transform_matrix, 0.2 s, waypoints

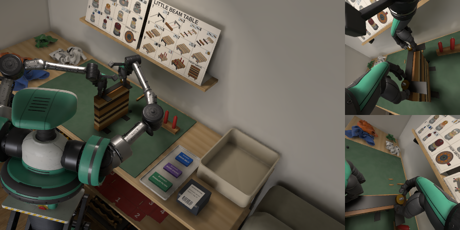R 656 -133 1082, 0 0 -100, 86 50 0, 35, tips 15 22 125, 23 72 125, 7 72 126, -10 40 66, -22 39 59. L 525 -59 1083, 1 0 -100, -100 -8 -1, 34, tips 15 -22 124, 24 -71 126, 7 -72 125, -10 -40 66, -22 -40 59. Base. Camera -799 -521 2232, 74 5 -67, 19 -97 14
right matrix: -0.502 0.865 0.003 0.656 0.865 0.502 0.003 -0.133 0.001 0.004 -1.000 1.082; gripper: 0.035; thumb: 0.015 0.022 0.125; index: 0.023 0.072 0.125; middle: 0.007 0.072 0.126; ring: -0.010 0.040 0.066; little: -0.022 0.039 0.059
left matrix: 0.078 -0.997 0.007 0.525 -0.997 -0.078 -0.005 -0.059 0.005 -0.006 -1.000 1.083; gripper: 0.034; thumb: 0.015 -0.022 0.124; index: 0.024 -0.071 0.126; middle: 0.007 -0.072 0.125; ring: -0.010 -0.040 0.066; little: -0.022 -0.040 0.059
base: 0.000 0.000 0.000

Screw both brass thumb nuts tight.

right matrix: -0.501 0.865 0.003 0.657 0.865 0.501 0.003 -0.132 0.001 0.004 -1.000 1.082; gripper: 0.032; thumb: 0.015 0.024 0.125; index: 0.023 0.071 0.125; middle: 0.007 0.070 0.126; little: -0.021 0.039 0.059
left matrix: 0.075 -0.997 0.007 0.525 -0.997 -0.075 -0.003 -0.060 0.004 -0.007 -1.000 1.082; gripper: 0.033; thumb: 0.015 -0.024 0.124; index: 0.024 -0.070 0.126; middle: 0.007 -0.070 0.125; little: -0.021 -0.040 0.059
